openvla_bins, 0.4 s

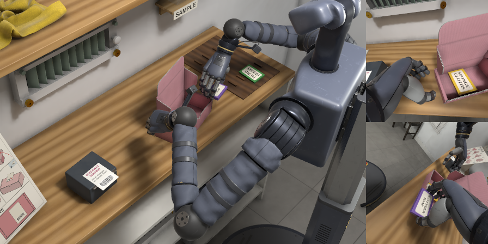R 118 -118 1964, -11 68 73, -47 61 -64, 70, tips 16 5 124, 21 91 126, 4 91 125, -13 87 122, -27 87 109. L -52 13 1817, 17 34 93, 92 28 -27, 47, tips 15 -16 124, 21 -78 125, 4 -78 125, -13 -78 122, -27 -80 109. Base. Camera 2268, 5 -71 -70

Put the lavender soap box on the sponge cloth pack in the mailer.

69 162 95 128 127 127 148 128 128 128 128 128 128 128 128 128 128 128 128 128 128 128 128 128 128 128 128 128 125 128 128 128 128 128 128 128 128 128 128 128 128 128 128 128 128 128 128
